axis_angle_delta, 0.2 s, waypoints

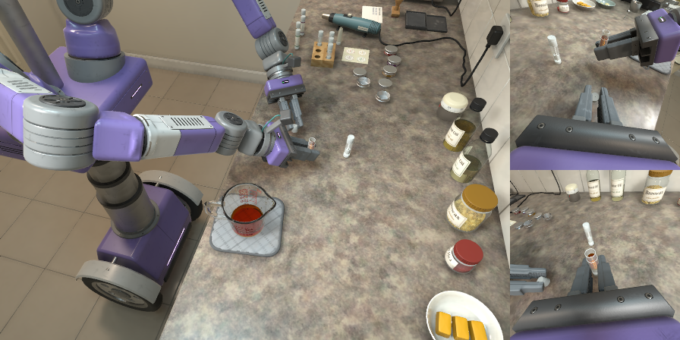R 666 -14 58, 75 43 -50, 50 -87 0, 15. L 609 81 45, 45 -72 -53, -85 -53 0, 15. Camera 702 -574 664, -19 60 -77, 96 27 -3

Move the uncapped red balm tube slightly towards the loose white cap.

right position: 0.1 0.2 -2.5; rotation: -0.08 -0.31 0.95 0.4; gripper: 1.0
left position: 0.0 0.0 0.0; gripper: 1.0
